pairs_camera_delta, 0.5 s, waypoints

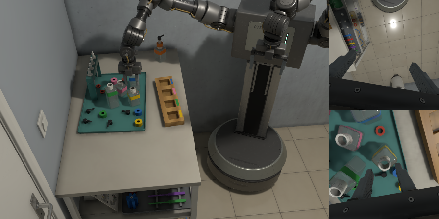R -170 -139 1762, 3 71 71, 100 3 -8, 45. L 418 -169 1407, 4 71 71, 94 22 -27, 110. Base. Camera 1289, -4 -71 -71

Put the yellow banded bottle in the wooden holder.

R: position x=+2 y=+32 z=+29 | L: position x=-1 y=+0 z=+0 | base forward=+0 left=+0 turn_left=+0.0
